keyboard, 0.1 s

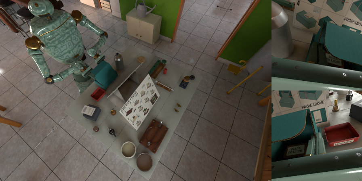R -452 1025 739, 77 35 -54, -58 3 -81, 2. L -339 1012 893, 75 46 -48, -53 -2 -85, 2. Base. Camera 1156, -3 87 50, 100 4 0

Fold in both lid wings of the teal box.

R> a2 f6 w1 k2 l3 x1 L> a3 f6 w2 k2 l3 x2
